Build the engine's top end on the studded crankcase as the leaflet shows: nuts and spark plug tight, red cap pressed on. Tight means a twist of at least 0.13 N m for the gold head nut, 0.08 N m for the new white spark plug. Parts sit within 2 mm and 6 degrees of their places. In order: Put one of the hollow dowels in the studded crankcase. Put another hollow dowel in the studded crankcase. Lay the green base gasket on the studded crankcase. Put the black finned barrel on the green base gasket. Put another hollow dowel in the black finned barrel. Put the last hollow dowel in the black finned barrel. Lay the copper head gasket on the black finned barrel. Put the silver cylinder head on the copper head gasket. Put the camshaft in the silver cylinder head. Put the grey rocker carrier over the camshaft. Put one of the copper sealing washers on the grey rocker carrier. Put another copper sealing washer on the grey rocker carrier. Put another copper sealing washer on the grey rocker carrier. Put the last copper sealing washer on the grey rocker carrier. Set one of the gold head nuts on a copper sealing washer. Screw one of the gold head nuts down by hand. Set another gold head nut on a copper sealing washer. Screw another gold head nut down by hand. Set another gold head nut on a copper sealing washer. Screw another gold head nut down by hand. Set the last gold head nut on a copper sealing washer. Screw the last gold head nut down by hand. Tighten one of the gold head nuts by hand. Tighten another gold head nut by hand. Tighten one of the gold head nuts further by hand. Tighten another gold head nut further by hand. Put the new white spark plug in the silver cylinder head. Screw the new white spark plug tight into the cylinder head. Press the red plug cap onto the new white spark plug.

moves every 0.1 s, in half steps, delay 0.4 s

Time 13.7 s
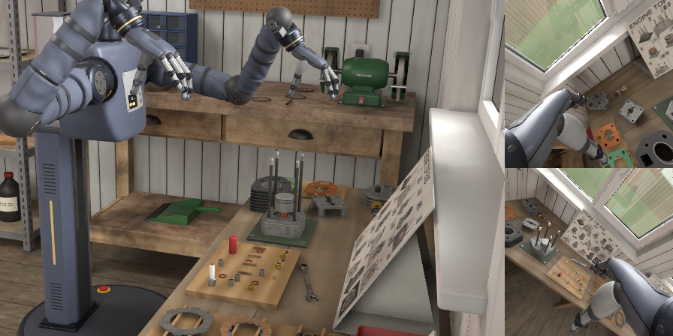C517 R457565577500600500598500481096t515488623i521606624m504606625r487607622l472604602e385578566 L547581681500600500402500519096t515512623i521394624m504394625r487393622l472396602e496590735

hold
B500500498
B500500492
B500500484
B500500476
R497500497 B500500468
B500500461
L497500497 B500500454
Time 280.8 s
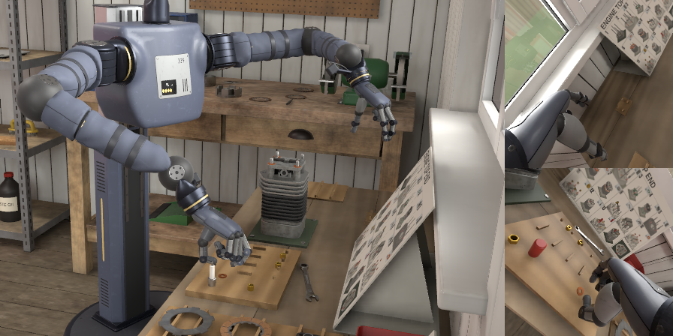C517 R493651547499599483599500489015t517526607i517568608m506543574r490540566l478539560e399568561 L588605671499600500426499568094t515508624i524399625m506399625r490459566l479461560e552553766

R499522501499500501500
R500520500
R500516500
R500508500
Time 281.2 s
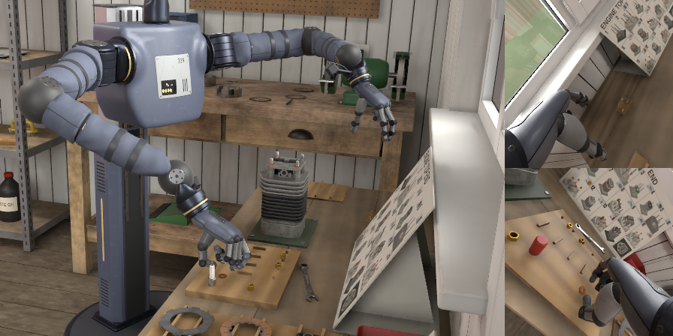C517 R493655547498599483599500488015t517526607i517568608m506543574r490540566l478539560e400569562 L588605671499600500426499568094t515508624i524399625m506399625r490459566l479461560e552553766

hold
hold
Rt501505500i501495501
hold
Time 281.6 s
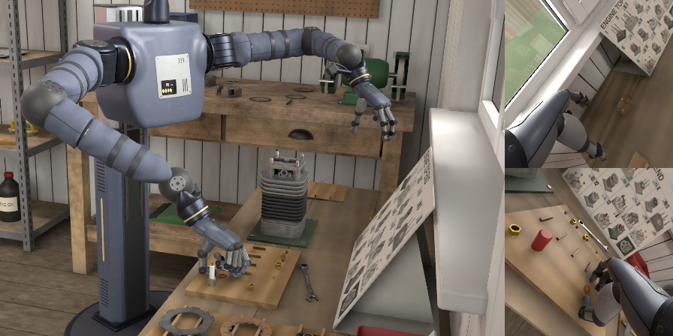C517 R493658547498598482599500488014t517526607i517567607m506543574r490540566l478539560e401571562 L588605671499600500426499568094t515508624i524399625m506399625r490459566l479461560e552553766

hold
Ri500495500
Rt500501499
Rt500502500i499500500
Rt500503500i500501500
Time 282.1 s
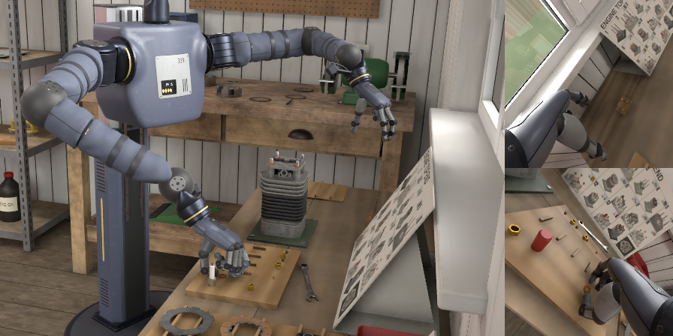C517 R493658547498598482599500488008t518530607i518563608m506543574r490540566l478539560e401571562 L588605671499600500426499568094t515508624i524399625m506399625r490459566l479461560e552553766

Rt500500499i500498499r500501499l501500499
Rt500501498i501496499m500500497r500500497l501500497
Ri501495499
Rt500501499m500500497r500500497
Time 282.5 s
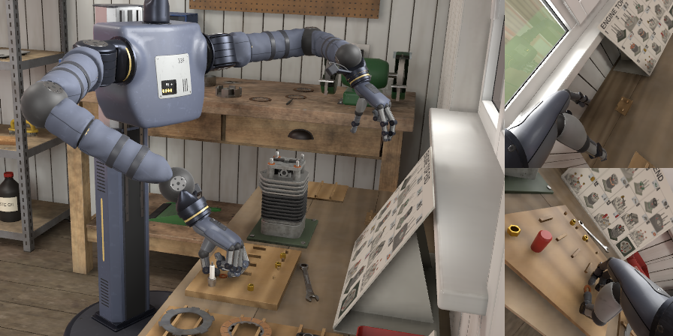C517 R494658547498598482599500488005t518533607i518562607m506543574r490540566l478539560e401571562 L588605671499600500426499568094t515508624i524399625m506399625r490459566l479461560e552553766

Rt500502500i500497500m500500497r500500497l500500498
Ri500496499m500500497l500500498
Rt500503499m500500497r500500497l500501498
Rm500500497l501501498
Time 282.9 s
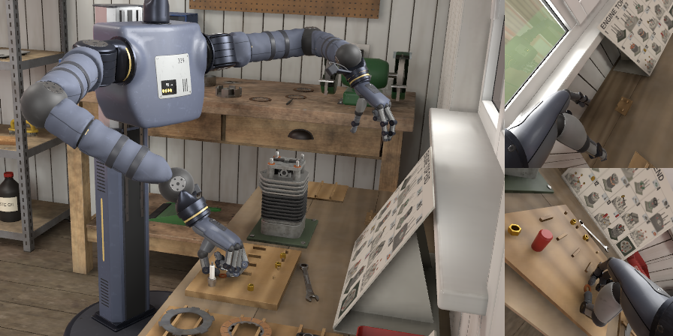C517 R493658547498598482599500488004t518533605i518560607m506543571r490540563l479539557e401571562 L588605671499600500426499568094t515508624i524399625m506399625r490459566l479461560e552553766

Rm500500497r500501498l500501498
hold
R497498500
R497490500m500501499r500501499l500501499
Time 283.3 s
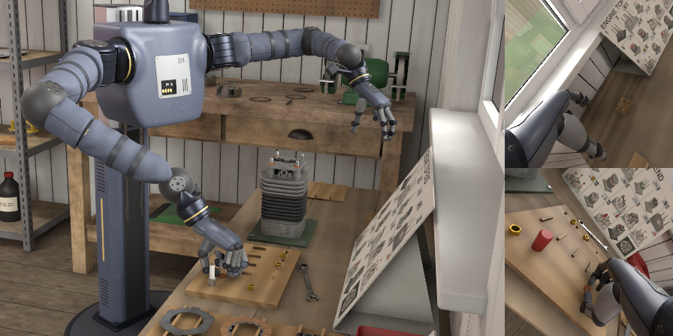C517 R493658547498598482599500488004t518533606i518560607m507543567r490540560l479540554e401571562 L588605671499600500426499568094t515508624i524399625m506399625r490459566l479461560e552553766

R500480500
R500472500t500502499i500497499m500501501r500501500
R500478500m500500502l501499501
R500490500r500500502l501499502
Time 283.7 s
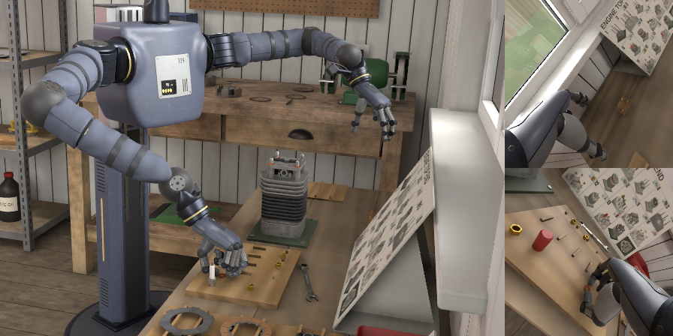C517 R493657547498598482599500488004t518533606i518560607m507544565r490541559l478541553e400571562 L588605671499600500426499568094t515508624i524399625m506399625r490459566l479461560e552553766

Rm500500502
hold
hold
R501482501
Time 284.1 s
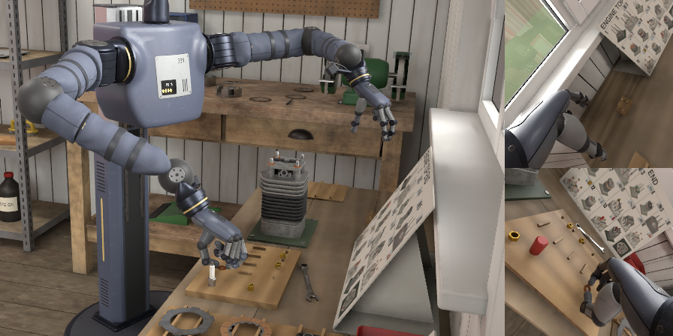C517 R493653547498598482599500488004t518533606i518560608m507544566r490542559l479541553e399569562 L588605671499600500426499568094t515508624i524399625m506399625r490459566l479461560e552553766

R503462506500502500500
R509442517500506500500
R519428533500508500500e501474499
R530430554500514500500e518476498
R540440569500520500500e538484497
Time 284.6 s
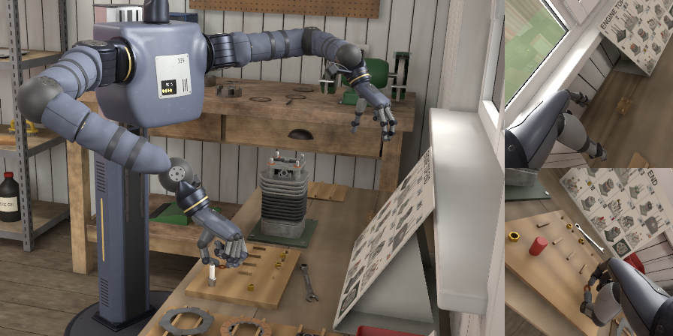C517 R493650547498598482599500488004t518533606i518560608m507544568r490541560l479541554e398567561 L588605671499600500426499568094t515508624i524399625m506399625r490459566l479461560e552553766

R547446577500522500500e554488497
R547448577500522500500e561484498
R547448577500522500500
R545450578501522501500t500503499i501496499
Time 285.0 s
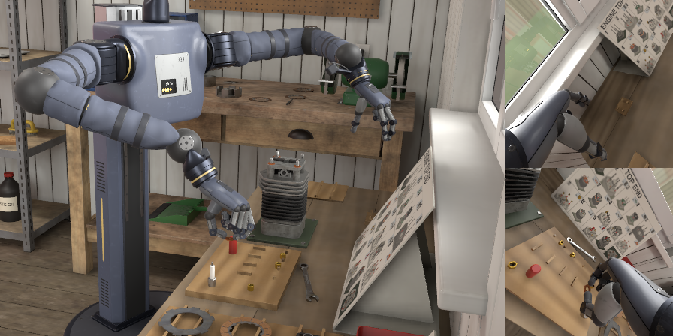C517 R498635557496598483598500479004t518533606i518560608m507544568r490541560l479541554e402563561 L588605671499600500426499568094t515508624i524399625m506399625r490459566l479461560e552553766

R545448578500522500500i501496498m500500499r500500499l500500499
R545450578500522500500t500504498i501495498m500500498r499501498
R545450578501520501500e591472525
R545448578500520500500e595468535
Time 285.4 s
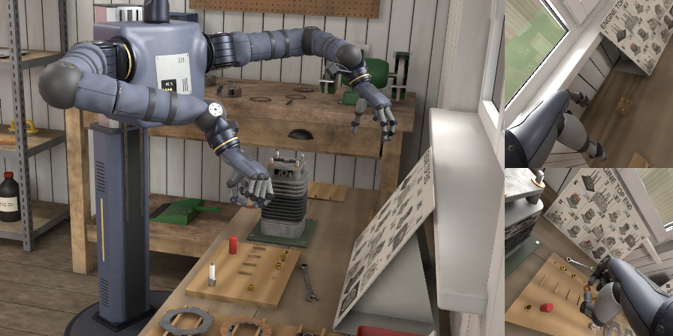C517 R508624574494598484593500463004t518533606i518560608m507544568r490541560l479541554e417559562 L588605671499600500426499568094t515508624i524399625m506399625r490459566l479461560e552553766

R547452580500522500500t500503498e594468542
R548458581500524500500i500496498
R551470584500524500500t500502499i500497499m500500501r500500501
R551480587500524500500m500500502l500500501
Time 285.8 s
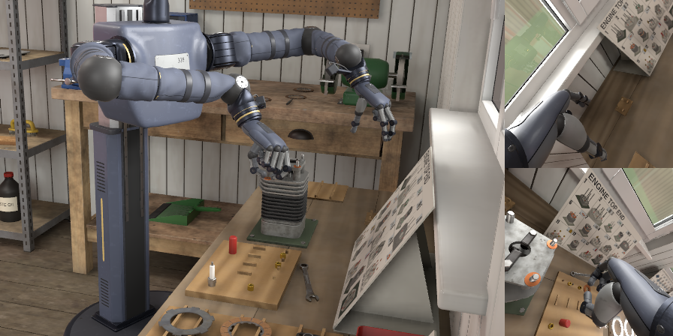C517 R518612591491599485585500448004t518533607i518560608m507544566r490542559l479541553e437554567 L588605671499600500426499568094t515508624i524399625m506399625r490459566l479461560e552553766

R547494583500522500500
R544504574500520500500i501497498e575498573
R527516548500514500500r500499501e548502551
R512522522m500500501l501499501e522514523
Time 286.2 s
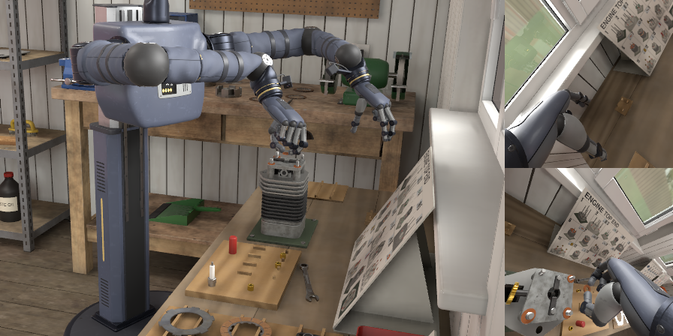C517 R529604610489599487574500433004t518533607i518560608m507544566r490542559l478541553e458550580 L588605671499600500426499568094t515508624i524399625m506399625r490459566l479461560e552553766

R503518506r500499501
Rr500500501
R499502499500500500500
hold
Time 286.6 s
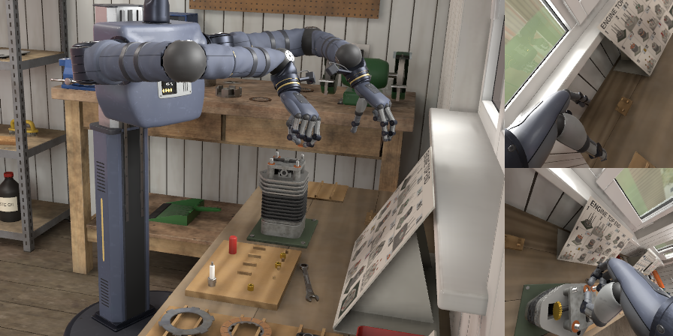C517 R537606624487598488565500424004t518533607i518560608m507544567r490541560l478541554e469552591 L589605671499600500426499568094t515508624i524399625m506399625r490459566l479461560e552553766

hold
R501506501
R501514501500502500500
R501518501
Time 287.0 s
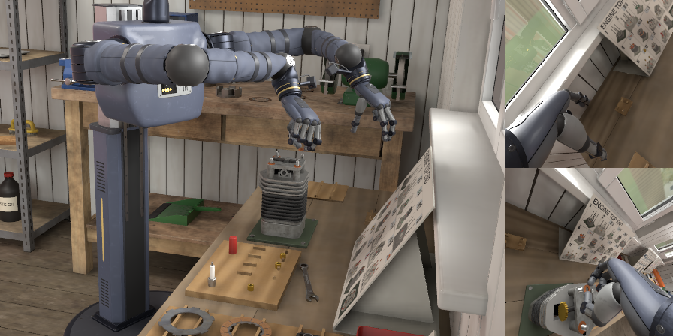C517 R537608624487599489565500424004t518533607i519560608m507544568r490541561l479540555e470552591 L588605671499600500426499568094t515508624i524399625m506399625r490459566l479461560e552553766

R500520500
R500518500
R500516500t500500501i499502501m500500506r500499505l500499504
R500510500m500499505
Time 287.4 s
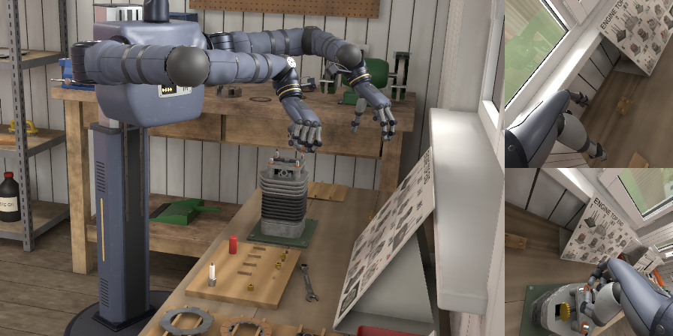C517 R538610624487599489564500423004t518533607i519560608m507544568r490541561l479540555e470554592 L588605671499600500426499568094t515508624i524399625m506399625r490459566l479461560e552553766

Rm500500505
hold
hold
Rt500494500i499506500
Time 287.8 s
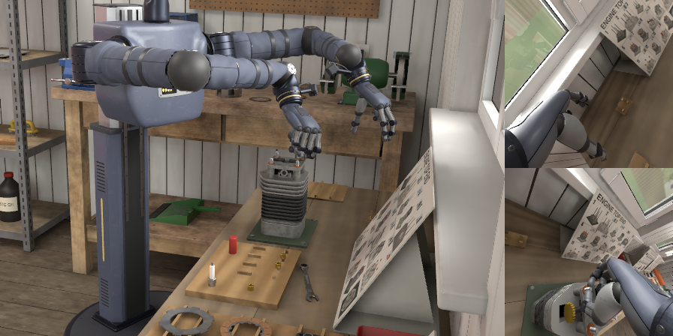C517 R538613624487599489564500423002t518534606i519558607m507544571r490540564l479539557e470556592 L588605671499600500426499568094t515508624i524399625m506399625r490459566l479461560e552553766

Rt500492500
hold
Rt500498500
hold
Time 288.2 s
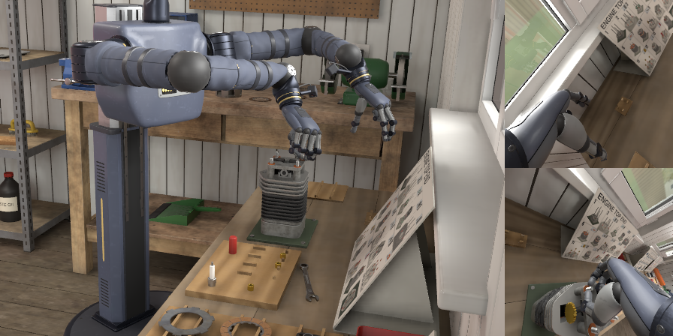C517 R538614624487599489564500423004t518533607i518561608m507544574r490540566l478539559e470556592 L588605671499600500426499568094t515508624i524399625m506399625r490459566l479461560e552553766

Rt500501500
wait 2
R500482500
R499466499500498500500
R490462493500492500500
R482466487501482499500
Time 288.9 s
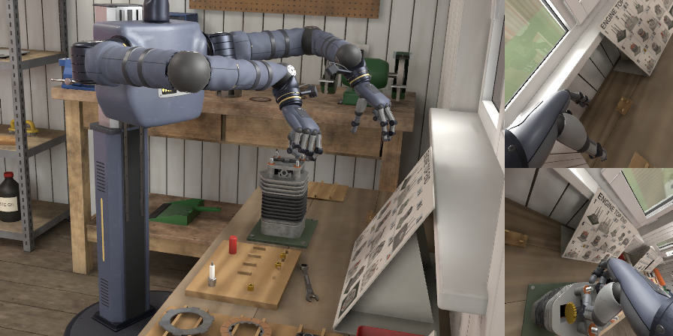C517 R538614624487599489564500423012t518528607i517565608m507544574r490540566l478539559e470556592 L588605671499600500426499568094t515508624i524399625m506399625r490459566l479461560e552553766

R476470476503472497500
R470478470504466498500
R467482471504464498500
R467484471504464498500e435492450
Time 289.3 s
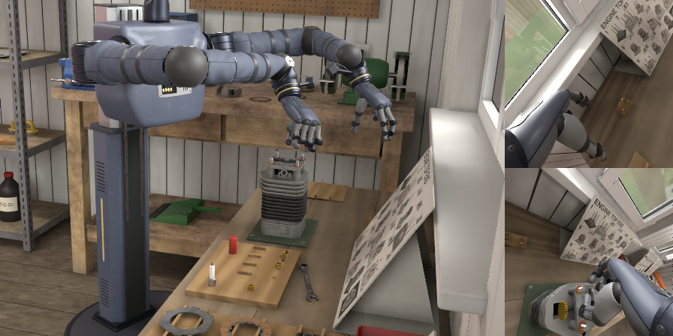C517 R536606623488599488570499428012t518528607i517565608m507544574r490540566l478539559e467552588 L589605671499600500426499568094t515508624i524399625m506399625r490459566l479461560e552553766

R469488472504464498500e432496453
R467492473504464498500e431504457
R467496471504464498500e430508461
R469498469504464498500e429510466
